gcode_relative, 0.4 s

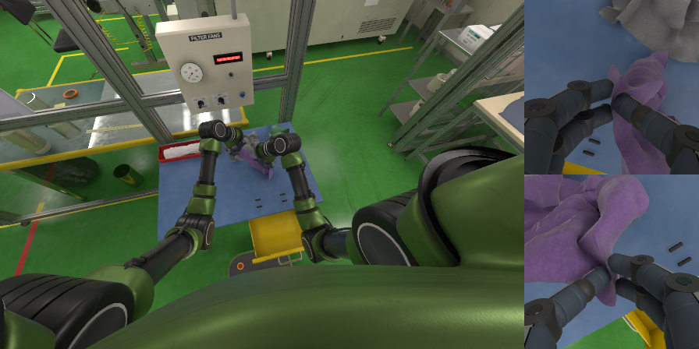R 512 -126 1021, 14 0 -99, -50 -86 -7, 0, tips 0 -9 146, 12 5 146, -12 9 147. L 616 -13 1022, 14 0 -99, 34 -94 5, 0, tips 0 10 145, 12 -6 146, -12 -4 146. Base. Camera 96 -15 1734, 45 -11 -88, -23 -97 0

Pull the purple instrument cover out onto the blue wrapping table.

T1 G91 G1 X1.3 Y29.1 Z22.5 A-1.5 B-3.3 C6.2 S0.0
T2 G91 G1 X-15.4 Y40.4 Z21.4 A-2.5 B-3.0 C10.6 S0.0
